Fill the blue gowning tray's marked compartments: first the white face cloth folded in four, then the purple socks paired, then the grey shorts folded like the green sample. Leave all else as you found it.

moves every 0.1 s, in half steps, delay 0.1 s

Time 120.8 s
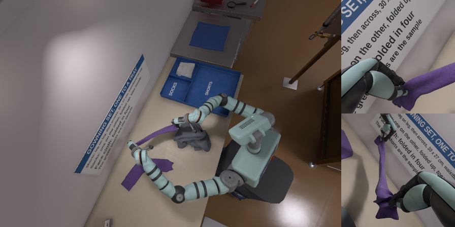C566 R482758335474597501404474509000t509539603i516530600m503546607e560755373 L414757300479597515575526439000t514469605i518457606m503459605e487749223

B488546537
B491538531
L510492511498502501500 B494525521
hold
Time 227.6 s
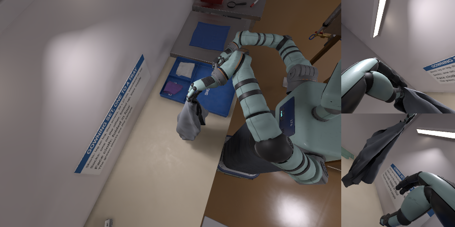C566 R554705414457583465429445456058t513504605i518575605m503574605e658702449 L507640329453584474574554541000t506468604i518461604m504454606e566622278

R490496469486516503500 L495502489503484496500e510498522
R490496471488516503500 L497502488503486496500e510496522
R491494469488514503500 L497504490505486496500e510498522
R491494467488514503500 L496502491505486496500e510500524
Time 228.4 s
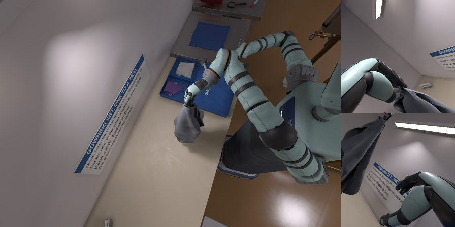C566 R549704401445574461425436484058t513504605i518575605m503574605e656699450 L504643326466589470566546560000t505468603i518462604m504454606e570622287

R491494467488516503500 L497504495505486496500t514459474
R491494467488516503500 L497502495503488496500e504508527
R491494464488516503500 L497502495503488496500
R491494464488516503500 L499502494504490498500
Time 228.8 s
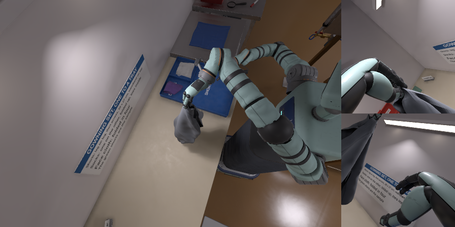C566 R546703394439569461425434500058t513504605i518575605m503574605e649718444 L503644325472590468560543567000t504468603i518462604m504454606e570624292

R492496461487514502500 L498502492504492498500
R492494461487514502500 L498504492502492499500
R492494461488516503500 L497504493502490499500
R494496461488516503500 L497504495504490498500
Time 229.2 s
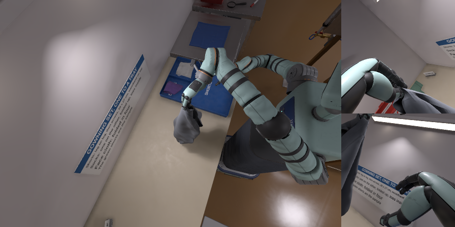C566 R543703386433564461427433515058t513504605i518575605m503574605e640732433 L502646325475592468556540572000t504468603i518462604m504454606e570626295

R495494458488514503500 L498502496504492498500
R495494458488514503500 L499502494502492499500
R495494458487514502500 L499504494502492499500
R495494458487514502500 L499504494504492498500
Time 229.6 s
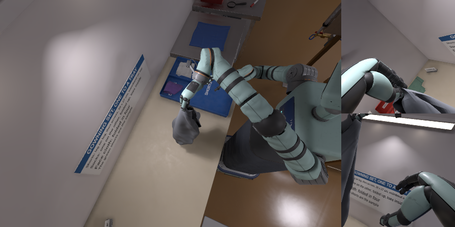C566 R541702378428559464431434529058t513504605i518575605m503574605e631742420 L501648324479592468552538577000t504468603i517463603m504454606e569629298

R494496456488516503500 L499502494504492498500
R496496455488516503500 L498502496502490499500
R496494455487514502500 L498502496502490499500
R498494459487512502500 L501504497502492499500
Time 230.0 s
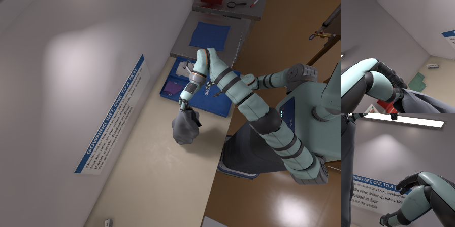C566 R540701369423554467437436544058t513504605i518575605m503574605e625750402 L500649324482593469546536581000t504468603i517463603m504454606e568634303

R498494463490512503500e483512446 L501502497503494501500
R499496470492510502500e486504467 L501500497503496501500
R499496476495506503500e489500481 L503500496502496499500
R500496487498504501500e494500492
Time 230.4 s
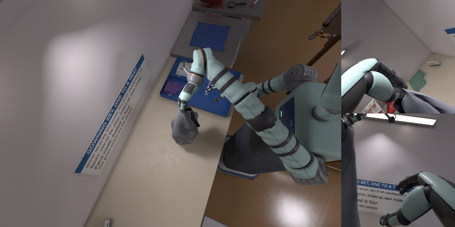C566 R538701362419550469442439553058t513504605i518575605m503574605e622751393 L499650324484594470543534583000t504468603i517463603m504454606e567638306

Re497500499
hold
R504498498
hold
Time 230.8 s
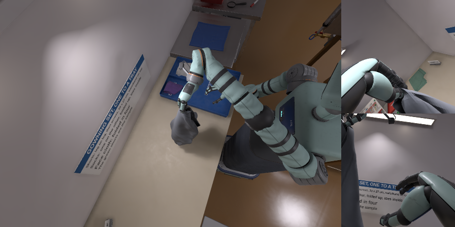C566 R538701361419550470442439554058t513504605i518575605m503574605e622751393 L499650324484594469543534584000t504468603i517463603m504454606e567638306

hold
hold
hold
hold
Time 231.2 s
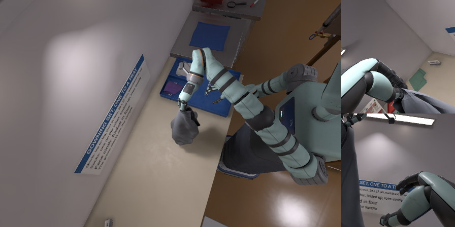C566 R538701361419550470442439554058t513504605i518575605m503574605e622751393 L499650324484594469543534584000t504468603i517463603m504454606e567638306

hold
hold
hold
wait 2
R502496490498502501500t500499500m500501500e494500496
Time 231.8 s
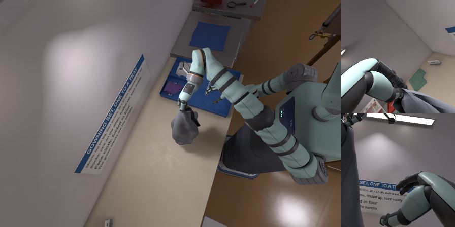C566 R538701361419550470442439554058t513504605i518575605m503574605e622751393 L499650324484594469543534584000t504468603i517463603m504454606e567638306

R503496483498506501500i500501500e487498491
R502496477500508500500e482498482
R501494470499510498500t500498500i500502500m500502500e481496474
R501494466497514499500e477492471
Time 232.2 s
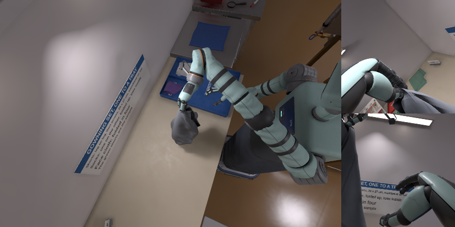C566 R538700357417550475446440558060t513503605i518576605m503576605e618751389 L499650324485594469543534584000t504468603i517463603m504454606e567638306

R502494463498514501500t500497500i500502500m500502500e473490471
R500496462497514499500t500498500m500502500e477494462
R498496463497514499500t500498500i500502500m500502500
R498496463497514499500
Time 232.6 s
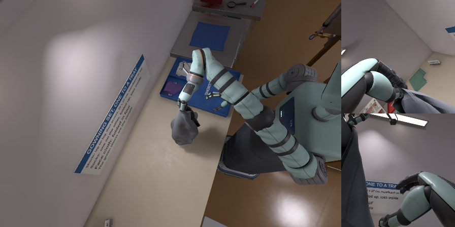C566 R537700349415550483452441565065t513501605i518578605m503578605e614750380 L499650324484594469543534584000t504468603i517463603m504454606e567638306

R498496463497514499500t500498500i500502500m500502500e480490459
R496496464497514499500e473484471
R495496467498514501500e469482482
R497496479498508501500e455472517
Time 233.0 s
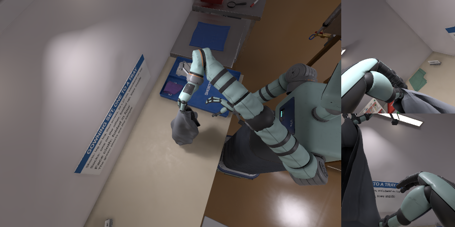C566 R536700342414550492460442571069t512499605i518579606m503580605e609747373 L499650324484594469543534584000t504468603i517463603m504454606e567638306

Re444462554
Re443454566
Re445448560
Re449444551
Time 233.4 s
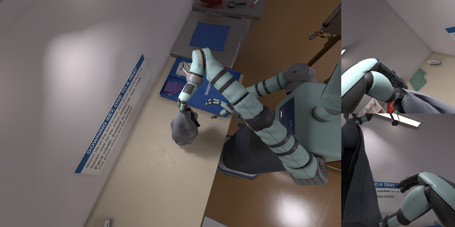C566 R535700341413549492461443572069t512499605i518580605m503580605e596737385 L499650324485594469543534584000t504468603i517463603m504454606e567638306

R503496492499502498500i500501500m500501500e459452526
R498496477499508498500e474474484
R491496464497514499500e487492451
R489498459497516499500
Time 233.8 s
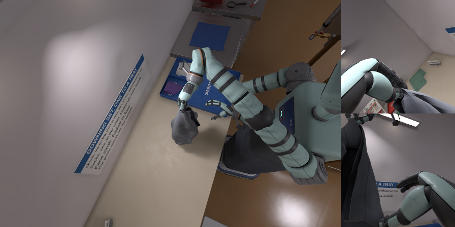C566 R534700338413550497465444575070t512499605i518580605m503581605e590731383 L499650324484594469543534584000t504468603i517463603m504454606e567638306

R489498459497514499500
R488500461497514499500e490490447
R487500464496514502500e488484452
R487500469496514502500e492484455
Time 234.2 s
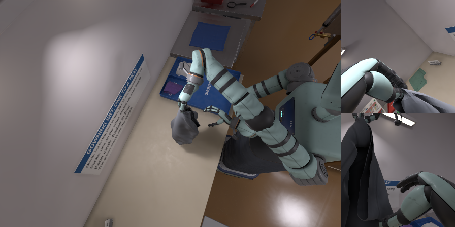C566 R531700329413550506474445580070t512499605i518581605m503581605e589729370 L499650324485594469543534584000t504468603i517463603m504454606e567638306

R492500475497512499500e495486462 L504496500
R495502480497510499500
R492502488498508501500
R489506496
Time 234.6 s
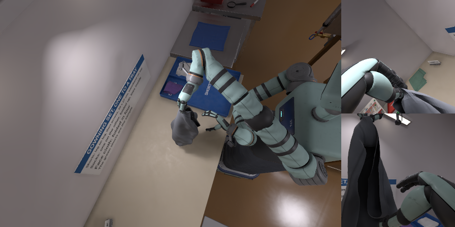C566 R528701325414550513482447583070t512499605i518581605m503581605e588727363 L499650324485594469543534584000t504468603i517463603m504454606e567638306

R483510502
R476512505
R473514509e483482519
R473514509e480478523
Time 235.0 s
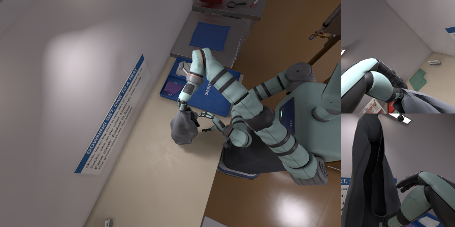C566 R522705326414550513482447583070t512499605i518581605m503581605e586725365 L499650324485594469543534584000t504468603i517463603m504454606e567638306

R476512510
R482510509
R489506505
hold
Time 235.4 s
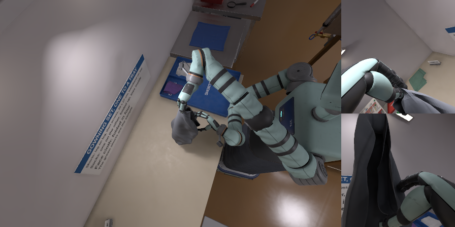C566 R517708328414550513482447583070t512499605i518581605m503581605e584722368 L499650324485594469543534584000t504468603i517463603m504454606e567638306

hold
hold
hold
hold
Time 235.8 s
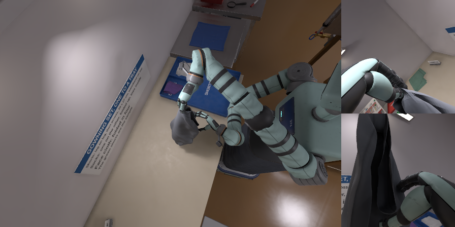C566 R517708328414550513481447583070t512499605i518581605m503581605e584722368 L499650324485594469543534584000t504468603i517463603m504454606e567638306

hold
hold
hold
R503498501
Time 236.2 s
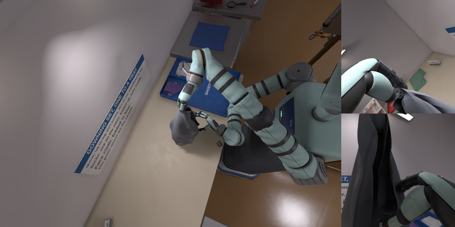C566 R517708328414550513481447583070t512499605i518581605m503581605e584722368 L499650324485594469543534584000t504468603i517463603m504454606e567638306

hold
R504496500
R504496500
hold
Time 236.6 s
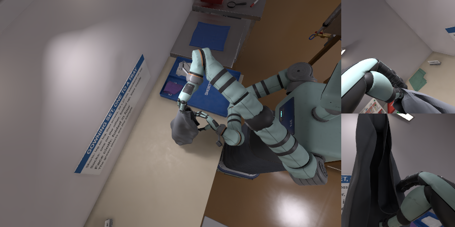C566 R518708328414550513481447583070t512499605i518581605m503581605e584722369 L499650324485594469543534584000t504468603i517463603m504454606e567638306

hold
hold
hold
hold
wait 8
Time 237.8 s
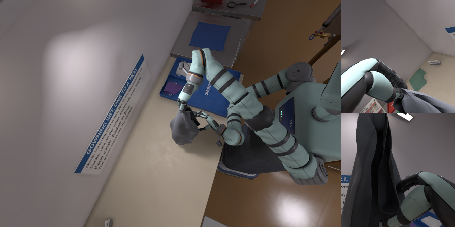C566 R518708328414550513481447583070t512499605i518581605m503581605e584722369 L499650324485594469543534584000t504468603i517463603m504454606e567638306

Rt500504500i500496500m500496500
Rt500505500m500495500
Ri500496500m500495500
Rt500504500i500496500m500495500
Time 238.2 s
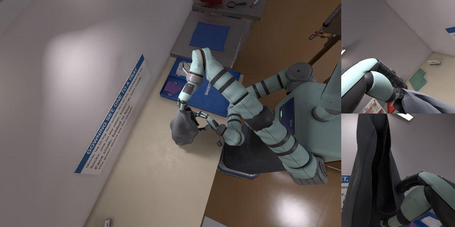C566 R518708328414550513481447583061t513503605i518577605m503576605e584722369 L499650324485594469543534584000t504468603i517463603m504454606e567638306

Rt500504500i500496500m500495500
Rt500504500i500496500m500495500
Rt500504500i500496500m500495500
Rt500504500i500495500m500495500
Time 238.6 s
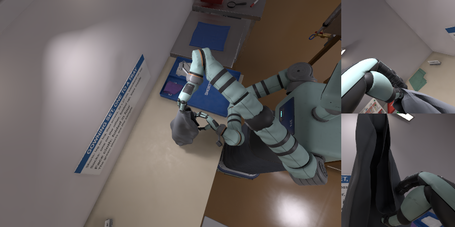C566 R518708328414550513481447583052t513507605i518572605m503570605e584722369 L499650324485594469543534584000t504468603i517463603m504454606e567638306

Rt500504500m500495500
Rt500504500i500495500m500495500
Rt500504500i500495500m500495500
Rt500504500i500495500m500495500
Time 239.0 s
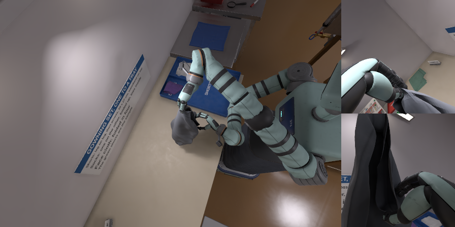C566 R518708328414550513481447583041t513512605i518566605m503564605e584722369 L499650324485594469543534584000t504468603i517463603m504454606e567638306

Rt500504500i500495500m500495500
Rt500504500i500495500m500495500
Rt500504500i500494500m500495500
Rt500505500i500494500m500495500
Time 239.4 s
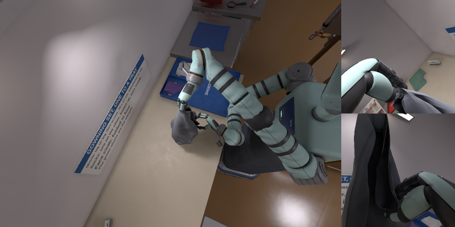C566 R518708328414550513481447583030t513516605i518560606m503558605e584722369 L499650324485594469543534584000t504468603i517463603m504454606e567638306

Rt500505500i500494500m500495500
Rt500505500i500494500m500495500
Rt500505500i500494500m500495500
Rt500505500i500494500m500495500
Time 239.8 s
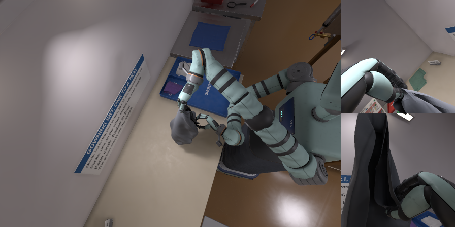C566 R518708328414550513481447583018t513522605i518552606m503552606e584722369 L499650324485594469543534584000t504468603i517463603m504454606e567638306

Rt500505500i500494500m500494500
Rt500506500i500493500m500494500
Rt500506500i500493500m500494500
Rt500506500i500492499m500494500
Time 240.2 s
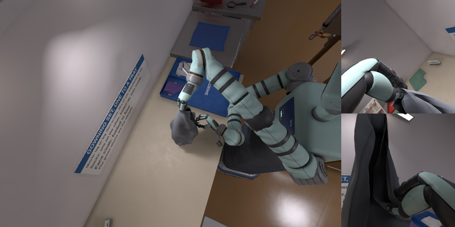C566 R518708328414550513481447583005t513528605i518546606m503545606e584722369 L499650324485594469543534584000t504468603i517463603m504454606e567638306

Rt500506500i500492498m500494500
Rt500506499m500495499
Rt500508499
Rt501516495i498491496m501494497
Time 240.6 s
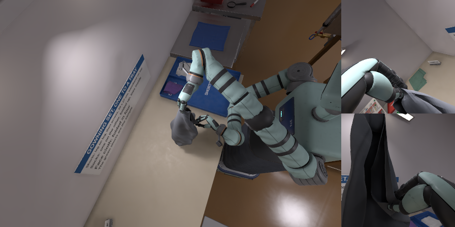C566 R518708328414550513481447583000t513530606i518541605m503540606e584722369 L499650324485594469543534584000t504468603i517463603m504454606e567638306

Rt503531485i496481490m501489494
Rt506543472i495472481m502483489
Rt507543471i496471481
hold
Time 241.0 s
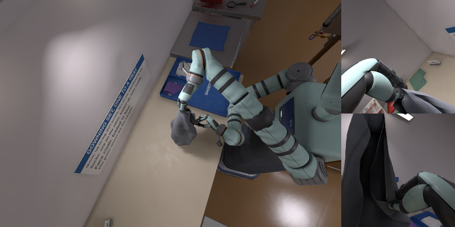C566 R518708328414550513481447583000t513532605i518541605m503538605e584722369 L499650324485594469543534584000t504468603i517463603m504454606e567638306

hold
Ri495471481
hold
hold
hold
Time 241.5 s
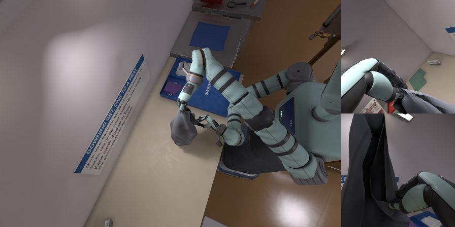C566 R518708328414550513481447583000t513532605i518541605m503538605e584722369 L499650324485594469543534584000t504468603i517463603m504454606e567638306

Rt506543471
hold
hold
hold
hold
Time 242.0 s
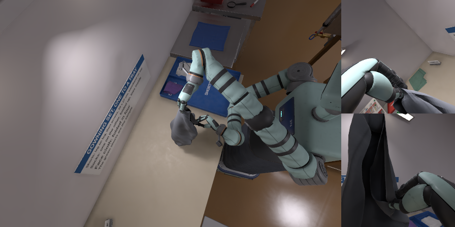C566 R518708328414550513481447583000t513532605i518541605m503538605e584722369 L499650324485594469543534584000t504468603i517463603m504454606e567638306

hold
hold
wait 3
R503494505502498499500 L507496497500502500500
R503492512505494497500 L509496496500504500500
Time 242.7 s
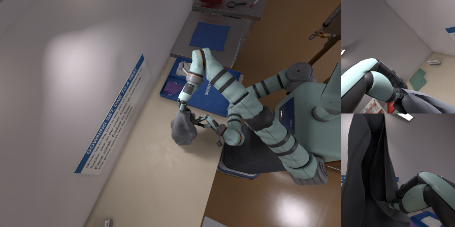C566 R518708328414550513481447582000t513532605i518541605m503538605e584722369 L499651324484594469543534584000t504468603i517463603m504454606e567637305

R503488516508488498500 L509494496500506500500
R502486521508486498500 L511494495500510500500
R501484526509486496500 L513494494501512502500
R501480526513484494500e494488552 L512496492501512502500i498519487
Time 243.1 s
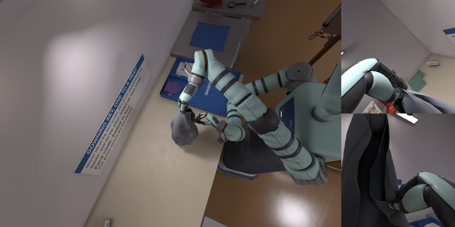C566 R517706332415551508473443577000t513532605i518541605m503538605e582720379 L500650323482594470548535581000t502465602i517467601m504453607e568630298

R501478526513482496500e499490552 L512494492498512501500t516464476i498514490m501521488
R501478526512482497500e499488554 L514496491498512501500t514473481i500503498
R499478525512484497500 L514494491500512500500
R499478525512484497500 L512496492500512500500
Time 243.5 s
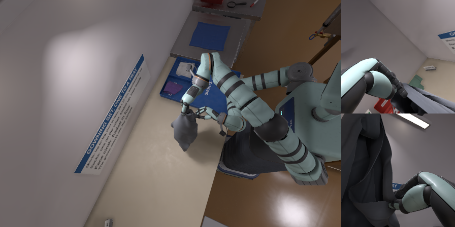C566 R517702338416554502461437567000t513532605i518541605m503538605e582717390 L502650321478593471555536575000t504454598i516478595m503448609e569624290

R498476523513482496500 L512496492498512501500i500504497
R496476524513482494500 L513494489498512501500e507482474
R496474524511482495500 L513494489500512500500e507482474
R497472521513484494500 L514496491498512501500
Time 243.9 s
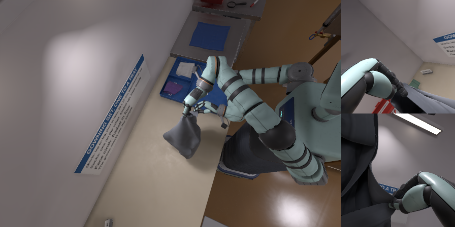C566 R516697343418557496450433555000t513532605i518541605m503538605e581708403 L504650319475593472562537569000t504454598i516477595m503448609e571620284

R495474522513484494500 L515496490498514501500
R493472523513484494500 L514496487500514500500
R492472524512484492500 L512496488501512502500
R491472522512484492500e512440548 L512496488499512503500
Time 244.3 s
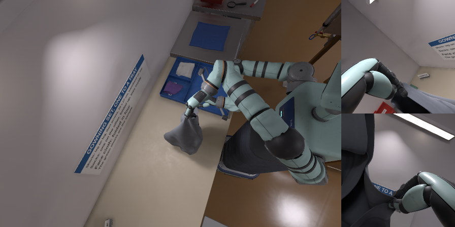C566 R514692348422562492441431541000t514532605i518540605m503538605e583697413 L506650317471592474568538562000t505454598i516477595m503448609e571617276

R491470522513482494500 L514496489498512501500
R493468521513482494500 L516496488498512501500
R493466521512484492500 L516496488498512501500
R492464520512484492500 L514496487498514501500
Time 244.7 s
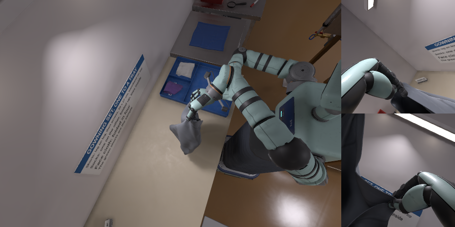C566 R512686353427567488433431526000t514532605i518540605m503538605e586685422 L508650315468592476573540555000t505454598i516477595m503448609e572615269

R493464517513484494500 L513498485498514501500
R492464515513482494500 L513498485500512500500
R493462512513482494500 L513498485500512500500
R494460510513484494500 L513498485499514503500
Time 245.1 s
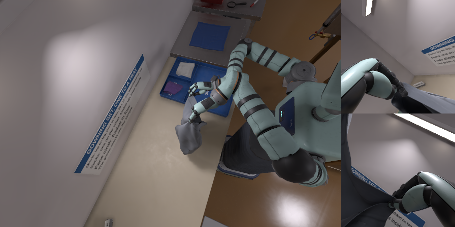C566 R509679357432572486427433511000t514532605i518540605m503537605e590675427 L510650312465591479578541547000t505454598i516477595m503448609e572615261

R493460508512486492500 L514498484499516503500
R495458507509486491500 L514498484500518500500
R495454504509486491500e512450503 L512500483499520498500
R495450504510486493500e511452499 L511500481500520500500
